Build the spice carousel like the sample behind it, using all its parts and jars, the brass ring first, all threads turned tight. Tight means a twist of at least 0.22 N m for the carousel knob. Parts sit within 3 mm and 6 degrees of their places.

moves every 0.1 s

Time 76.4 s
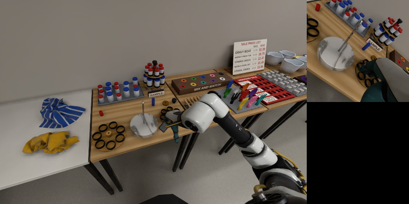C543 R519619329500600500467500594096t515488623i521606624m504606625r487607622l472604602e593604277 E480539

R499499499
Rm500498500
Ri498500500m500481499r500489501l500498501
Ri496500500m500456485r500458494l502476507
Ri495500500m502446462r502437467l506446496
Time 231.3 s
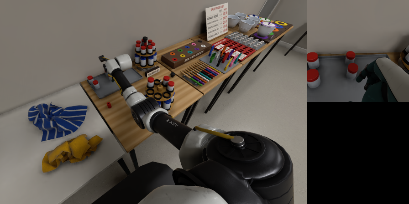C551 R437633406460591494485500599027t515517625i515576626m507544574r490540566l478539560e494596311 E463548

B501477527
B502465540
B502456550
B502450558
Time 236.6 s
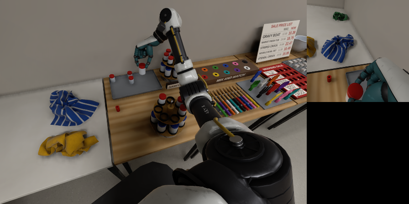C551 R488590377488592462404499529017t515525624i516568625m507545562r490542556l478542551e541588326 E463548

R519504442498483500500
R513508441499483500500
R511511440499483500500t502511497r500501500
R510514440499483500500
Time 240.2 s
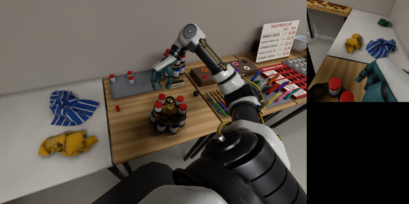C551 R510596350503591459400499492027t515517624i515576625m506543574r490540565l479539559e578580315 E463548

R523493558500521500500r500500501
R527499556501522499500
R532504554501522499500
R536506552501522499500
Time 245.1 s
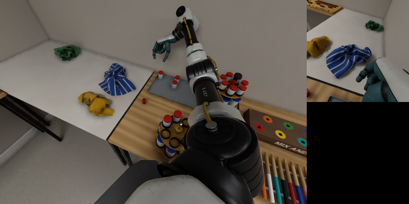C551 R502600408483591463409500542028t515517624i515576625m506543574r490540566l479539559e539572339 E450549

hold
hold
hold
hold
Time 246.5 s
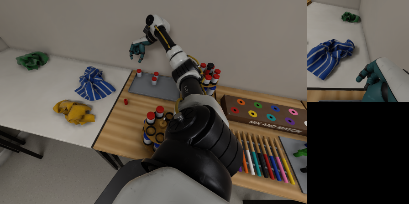C552 R476609414476591467419500559028t515517624i515576625m506543574r490540566l479539559e533577341 E442550

R503542531501520500500
R505541528501520500500
R506539525501521500500
R506532519501521500500
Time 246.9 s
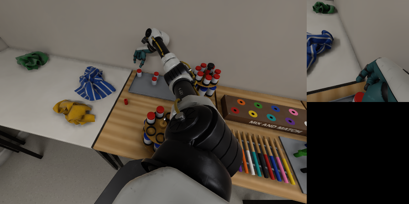C552 R478625425468591474437500578028t515517624i515576625m506543574r490540566l479539559e526581341 E442550

R505523514501520500500
R504514508501519499500
R505509506500517499500
R504505503499511500500l500500501
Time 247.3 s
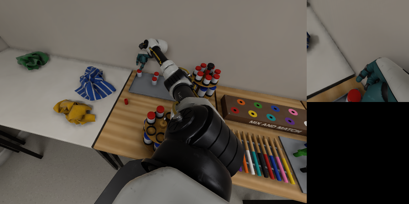C552 R479633431464592483458500591028t515517624i515576625m506543574r490540566l479539559e528587339 E442550

hold
hold
Rl500501500
hold
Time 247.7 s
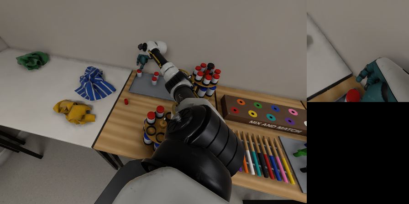C552 R479633431463592486463499593028t515517624i515576625m506543574r490540566l479539560e529588338 E442550

R502502499499502501500
R503510499499508501500
R504517498499510501500t500505500i500495500
R502519497
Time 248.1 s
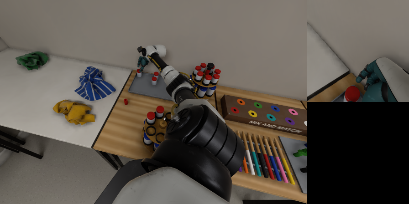C552 R480638431461591489472500596024t515519624i515573625m506543574r490540566l479540560e530590336 E442550

R500514497i500495500
R499509497t500504500i500495500l500499500
R499504497i500495500
Rt500504500i500495500
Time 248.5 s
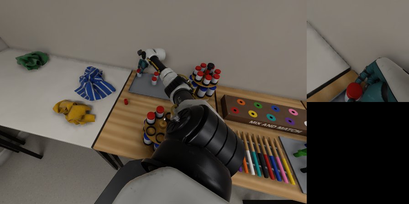C552 R479642431461591489472500596018t515523624i515569626m506543574r490540566l479539560e528592335 E442550

Rt500501500i500498500
Rt500505499i500494498m500500499r500500499l500501498
Rt500510498i501489497m500500497r500500497l501500497
Rt501511498i502489497l501500497
R500494496500496500500t501512497i502488497m500500497r500500497l501501497
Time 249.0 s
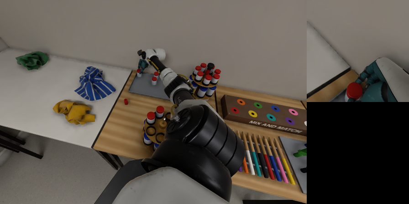C552 R479642431461591489472500596016t515524624i515567625m507543571r490540564l479539557e528592335 E442550

R500490494500489500500m500500497r500500497l501500497
R499482489500482500500m500500497r500500497l500500498
R498475481500479500500m500500497r500500497l500500498
R497469474500477500500
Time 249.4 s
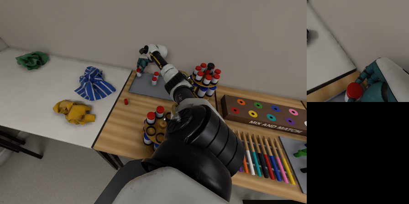C552 R479638427464591481454500589016t515524624i516567625m507544568r491540560l479540554e529588337 E442550

R498466471500477500500m500500497r500501497l500501498
R498465471500477500500
R498466473500478500500
R497466475500477500500t501511498m500501498r499501499l500501499
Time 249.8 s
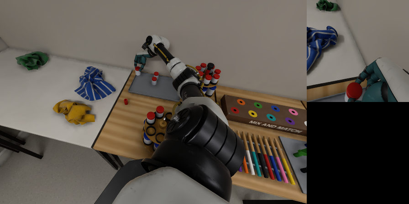C552 R478628419470591473433500574016t515524624i516567625m507544565r491540557l479540552e536583338 E442550

R497465475500477500500
R498463472500477501500
R499461468499478500500m500501499r500501499l500501499
R501464469499478500500
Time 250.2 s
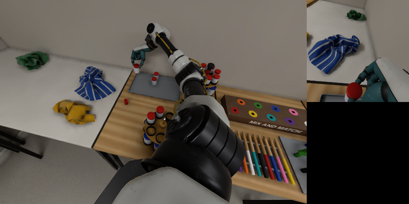C552 R477614408480592465413500549017t515524624i516567625m507545563r490541557l478542551e538578340 E442550

R501469472499478500500
R501479479500478500500
R500488486500479500500
R499494491500484500500
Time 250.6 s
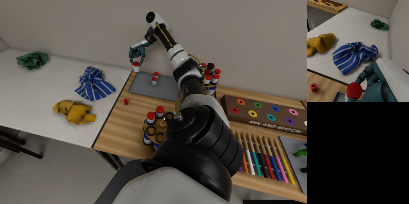C552 R478605400491592461402500522017t515524624i516567625m507545562r490542556l478542551e533576342 E442550

R499496494499491500500
hold
hold
hold
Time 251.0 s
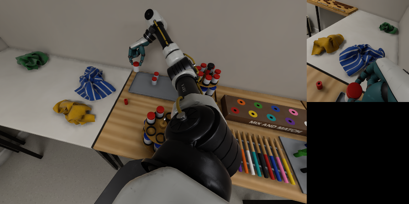C552 R478605399494591459401500514017t515524624i516567625m507545562r490542556l478542551e529575342 E442550

hold
hold
B497499496
B487496484
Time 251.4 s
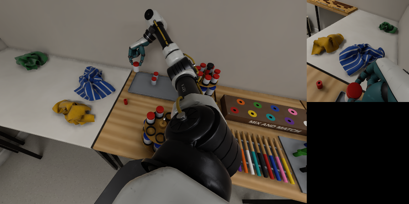C552 R478605399495591459401500514017t515524624i516567625m507545562r490542556l478542551e529576342 E442550

R502498498 B473493469
B462491457
B457490452
B460490454
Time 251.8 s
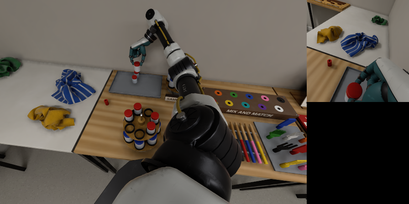C552 R479605399494591459401500514017t515524624i516567625m507545562r490542556l478542551e525575343 E442550

B469492465
B484496481
hold
hold
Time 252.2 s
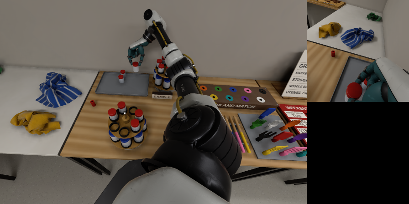C552 R476605399494591460401500514017t515524624i516567625m507545562r490542556l478542551e527576343 E442550

hold
hold
hold
hold
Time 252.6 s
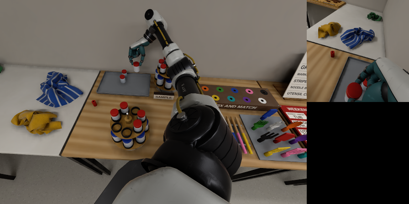C552 R478605399494591459401500514017t515524624i516567625m507545562r490542556l478542551e529575342 E442550

hold
hold
hold
hold
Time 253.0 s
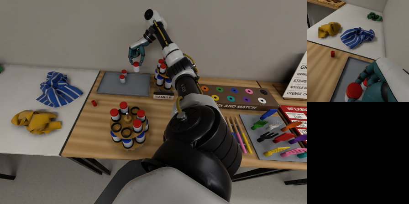C552 R478605399494591459401500514017t515524624i516567625m507545562r490542556l478542551e529576342 E442550

hold
R497492489500496500500
R493486479500491500500
R487482464500486500500
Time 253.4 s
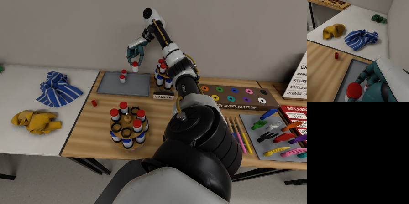C552 R476603395497591459400500507017t515524624i516567625m507545562r490542556l478542551e529576342 E442550

R483483452500483500500
R481484444500481500500
R482485441500481500500
R484485441500481501500
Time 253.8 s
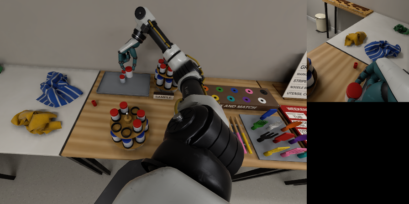C552 R470598378506591460401501486017t515524624i516567625m507545562r490542556l478542551e535578341 E442550

R485485441499481501500
R487485441499482500500
R488485441499482500500
R490485440499483500500
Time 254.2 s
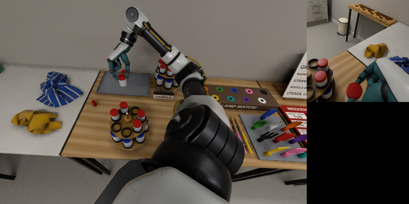C552 R465593354517591463408501460017t515524624i516567625m507545562r490542556l478542551e537579340 E442550

R491485439499483501500
R494486439499484500500
R496487438500483500500
R498491438500483500500
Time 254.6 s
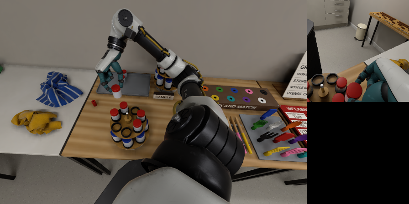C552 R463589334523591466417501444017t515524624i516567625m507545562r490542556l478542551e535582339 E442550

R501496439500482501500
R506505441499482500500
R512514443499481500500
R518524450499483500500
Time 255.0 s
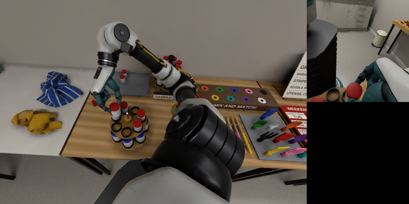C552 R466592310531591474435500424017t515524624i516567625m507545562r490542556l478542551e531589337 E442550

R522530460499485500500
R523530473500489500500
R519525484500493500500
R511515492
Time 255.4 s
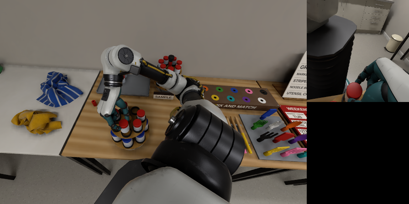C552 R474603301535591478446500416017t515524624i516567625m507545562r490542556l478542551e539592333 E442550

R504506496
hold
hold
hold
hold
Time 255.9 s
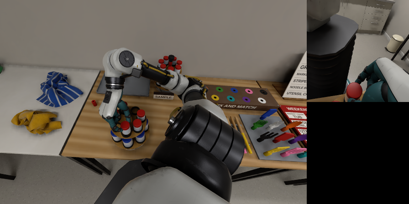C552 R475603301535591478446500416017t515524624i516567625m507545562r490542556l478542551e541591333 E442550

hold
R498499500
hold
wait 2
R499500499
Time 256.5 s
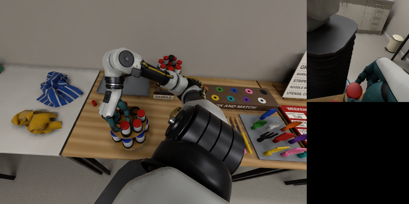C552 R474604301535591478446500416017t515524624i516567625m507545562r490542556l478542551e541592333 E442550

R499503499
R499509499
R499512499
R500511498
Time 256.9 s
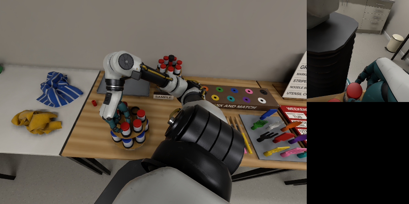C552 R474607301535591478446500416017t515524624i516567625m507545562r490542556l478542551e541594331 E442550

R501507498
R501503499
R500501499t501509498i501492498r500501500
Rt500503500i500497500
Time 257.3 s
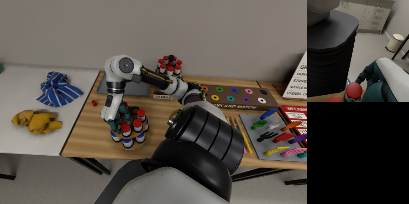C552 R475609301534591478446500416017t515524624i516567625m507545562r490542556l478542551e542595330 E442550

Rt500499500i500501500r500499500
Rt500497500i500503500r500499500
Rt500495500i500504500
hold
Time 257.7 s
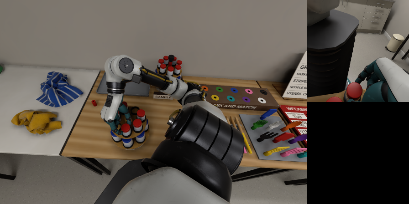C552 R474609301535591478446500416021t515522624i515570625m507545562r490542556l478542551e542595330 E442550

Rt500498500i500503500m500499504r500500503l500499501
Rm500499506r500499504l501498505
R499496499500501500500i500502500m500500506r500499507l500498504
R496486501500506501500m500500506l501498504
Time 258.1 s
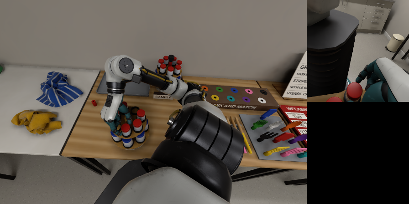C552 R474609301534591478446500416025t515519624i515574626m507544568r490540561l478540555e542595330 E442550

R492476503501511501500t500498500i500503500m500499505r500500504l501498503
R482469510502517502500m500499504l501499503
R472469518502519502500t500499500r500500502
R465477529501520502500
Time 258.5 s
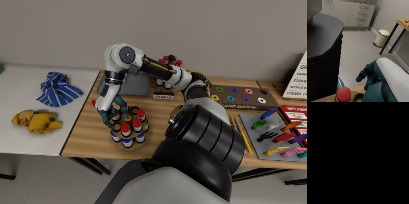C552 R470601303529592474434500425027t515517624i515576626m507543573r490540565l479538558e543586336 E442550

R464487538501520502500l500500501
R471500546502521501500
R478507552503521501500
R486514555503521501500
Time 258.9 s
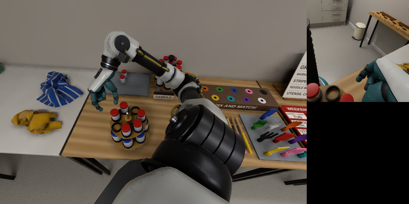C552 R457598321519593469414500448028t515517624i515577626m507543574r490540566l479538559e537589336 E442550

R490517556503520502500
R494520555503520501500
R496521555504520501500
R497521555504520501500
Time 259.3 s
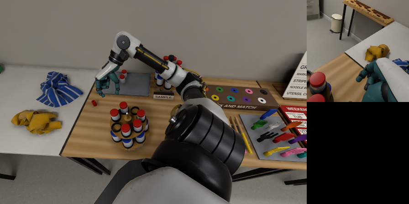C552 R453605342509594468404500473028t515517624i515577626m507543574r490540566l479538559e540587335 E442550

R497521555504521501500
R497520554503521500500
R497520554503520500500
R496520555504520500500
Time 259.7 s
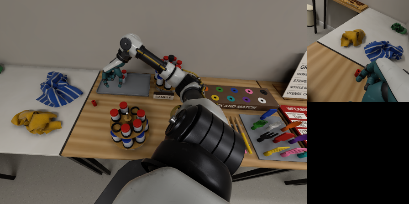C552 R452612361501595470400500496028t515517624i515577626m507543574r490540566l479538559e538589335 E442550

R497520555504521500500
R497520554504521499500
R498520554504521499500
R498520554503520499500
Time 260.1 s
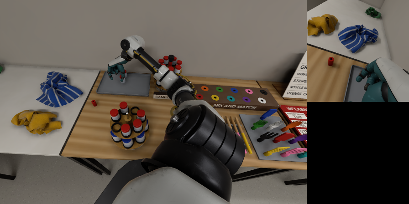C552 R451620382494596474403500523028t515517624i515577626m507543574r490540566l479538559e529594334 E442550

R499520554503520499500
R500521552504520499500
R500520549504520498500
R501517540504518498500
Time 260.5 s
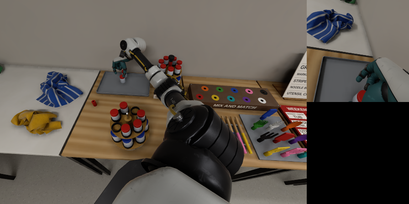C552 R450628402489597479412500547028t515517624i515577626m507543574r490540566l479538559e516594334 E442550

R501512529503514499500
R501506514502508499500
R501501505
hold
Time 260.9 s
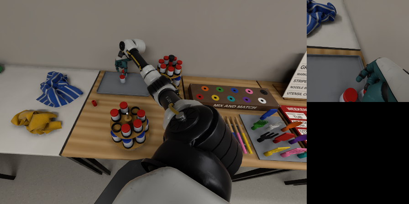C552 R451633413487598483421500561028t515517624i515577626m507543574r490540566l479538559e510592335 E442550

hold
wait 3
R501497498
R502497498
hold
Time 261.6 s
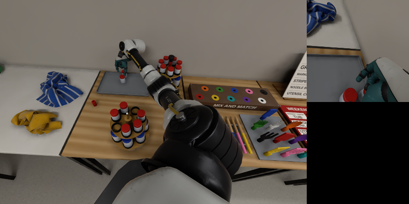C552 R451633413488598483420500561028t515517624i515577626m507543574r490540566l479538559e510592335 E442550

R501497498
hold
hold
R500507498
R500515498t500505500i500495500
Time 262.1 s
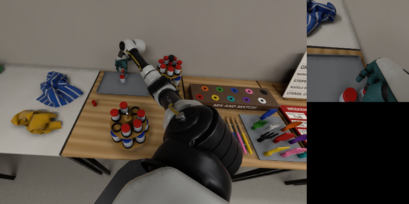C552 R451633413488598483420500561028t515517624i515577626m507543574r490540566l479538559e510593335 E442550

R500521498
R500518499t500505500i500495500
R501512499t500504500i500495500
R501507498t500504500i500495500
